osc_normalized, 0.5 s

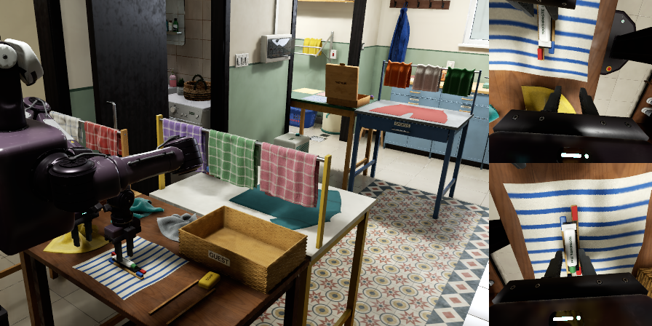R 354 6 47, 0 1 -100, 100 1 0, 31. L 290 139 83, 0 0 -100, -100 -3 0, 35. Base. Camera -409 -1050 839, 75 56 -34, 61 -79 3

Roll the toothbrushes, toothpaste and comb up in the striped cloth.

[-0.202, -0.183, 0.059, 0.000, 0.000, 0.000, 0.43, -0.017, -0.165, -0.067, -0.001, 0.000, -0.028, 0.41, 0.000, 0.000, 0.000]
